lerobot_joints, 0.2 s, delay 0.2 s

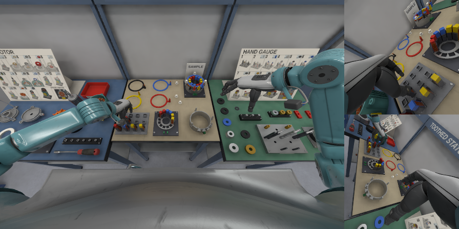R joints 21 45 -1 130 68 -94 -5, 388 -254 252, 0 0 -100, 71 71 0, 96, tips 15 -12 123, 21 106 124, 4 106 125. L joints 29 57 -53 123 25 -63 51, 415 225 96, 1 -1 -100, -98 20 -1, 20, tips 15 -23 124, 15 -71 126, 6 -43 74. Torso joints 391. Base. Camera 110 0 612, 51 0 -86, 0 -100 0
{"right_j1.pos": 21.2, "right_j2.pos": 45.2, "right_j3.pos": -1.4, "right_j4.pos": 130.1, "right_j5.pos": 68.2, "right_j6.pos": -93.6, "right_j7.pos": -5.3, "right_grip.pos": 100, "right_thumb_x.pos": 15.2, "right_thumb_y.pos": -12.0, "right_thumb_z.pos": 123.1, "right_index_x.pos": 21.2, "right_index_y.pos": 105.7, "right_index_z.pos": 124.2, "right_middle_x.pos": 4.1, "right_middle_y.pos": 106.3, "right_middle_z.pos": 125.3, "left_j1.pos": 29.2, "left_j2.pos": 56.5, "left_j3.pos": -52.8, "left_j4.pos": 123.4, "left_j5.pos": 25.0, "left_j6.pos": -63.1, "left_j7.pos": 51.0, "left_grip.pos": 20, "left_thumb_x.pos": 14.6, "left_thumb_y.pos": -22.5, "left_thumb_z.pos": 123.9, "left_index_x.pos": 15.2, "left_index_y.pos": -71.4, "left_index_z.pos": 125.7, "left_middle_x.pos": 6.3, "left_middle_y.pos": -43.0, "left_middle_z.pos": 74.1, "t1.pos": 391.4, "forward.pos": 0.0, "left.pos": 0.0, "turn_left.pos": 0.0}

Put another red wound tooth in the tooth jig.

{"right_j1.pos": 21.3, "right_j2.pos": 45.2, "right_j3.pos": -1.4, "right_j4.pos": 130.1, "right_j5.pos": 68.1, "right_j6.pos": -93.6, "right_j7.pos": -5.3, "right_grip.pos": 100, "right_thumb_x.pos": 15.0, "right_thumb_y.pos": -12.0, "right_thumb_z.pos": 123.1, "right_index_x.pos": 21.2, "right_index_y.pos": 105.6, "right_index_z.pos": 124.3, "right_middle_x.pos": 4.0, "right_middle_y.pos": 106.3, "right_middle_z.pos": 125.3, "left_j1.pos": 26.2, "left_j2.pos": 56.8, "left_j3.pos": -50.2, "left_j4.pos": 123.6, "left_j5.pos": 20.2, "left_j6.pos": -68.7, "left_j7.pos": 60.6, "left_grip.pos": 21, "left_thumb_x.pos": 14.8, "left_thumb_y.pos": -22.6, "left_thumb_z.pos": 123.9, "left_index_x.pos": 14.7, "left_index_y.pos": -71.8, "left_index_z.pos": 124.8, "left_middle_x.pos": 6.2, "left_middle_y.pos": -43.1, "left_middle_z.pos": 74.4, "t1.pos": 391.4, "forward.pos": 0.0, "left.pos": 0.0, "turn_left.pos": 0.0}
